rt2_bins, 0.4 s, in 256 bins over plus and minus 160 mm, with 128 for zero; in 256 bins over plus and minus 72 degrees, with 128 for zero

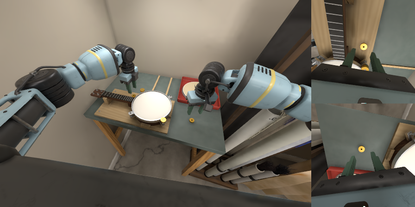R 505 -134 81, 1 0 -100, -24 97 0, 45. L 635 218 73, -1 0 -100, 97 -25 -1, 45. Base. Camera 164 11 502, 65 9 -75, 14 -99 0

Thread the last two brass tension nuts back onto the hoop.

0 130 122 100 128 129 178 150 128 129 116 128 128 178 152 128 128 128
